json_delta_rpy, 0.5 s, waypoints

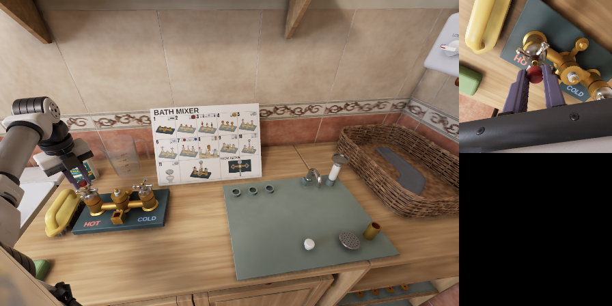R 415 625 1044, 0 -1 -100, 98 -19 0, 20. Base. Head 28 37. Camera 247 41 1472, 70 37 -61, 47 -88 0

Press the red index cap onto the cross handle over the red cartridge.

{"arm": {"position": {"x": 0.6, "y": 5.5, "z": -3.0}, "rotation": {"roll": 0.3, "pitch": 0.0, "yaw": 0.0}, "grip": 0.00}, "base": {"forward": -0.1, "left": -0.1, "turn_left": 0.0}}
